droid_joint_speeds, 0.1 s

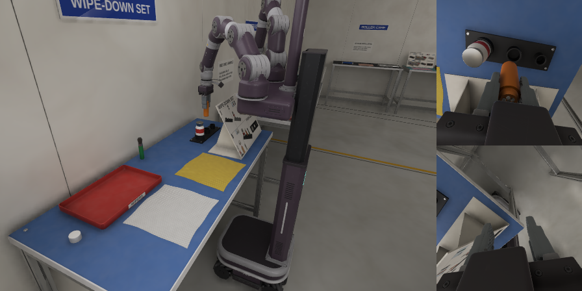R joints 55 4 35 117 0 25 -19, 222 -423 270, 0 0 -100, -59 -81 0, 53. L joints -39 45 21 78 -1 36 40, 417 -104 186, 1 0 -100, -1 -100 0, 31. Torso joints 891. Base. Camera -212 1144 608, 36 -82 -44, -91 -41 2

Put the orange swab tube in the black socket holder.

[0.00, -0.01, 0.00, 0.00, 0.00, 0.00, 0.00, 0.44, -0.04, 0.36, 0.03, -0.25, 0.00, -0.15, 0.04, 1.00, 0.000, 0.000, 0.000, 0.00]
